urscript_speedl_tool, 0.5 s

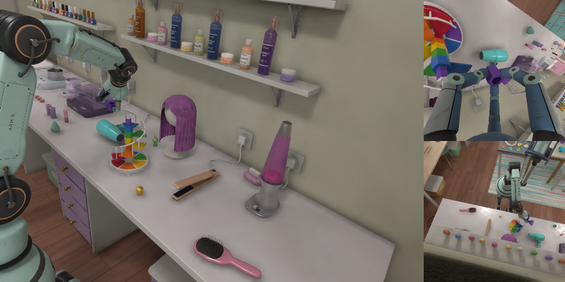R -358 430 1053, -34 81 48, -48 -59 65, 26, tips 0 -21 146, 19 11 146, -18 11 146. Base. Camera 693, 6 46 89, 99 -12 0

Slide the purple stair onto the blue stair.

speedl(in_tool([-0.038, -0.042, -0.047, 0.10, 0.39, -0.56]), a=5)
rq_move(234)
set_thumb([0.000, 0.000, 0.000])
set_index([0.000, 0.000, 0.000])
set_middle([0.000, 0.000, 0.000])
set_base([0.000, 0.000, 0.000])
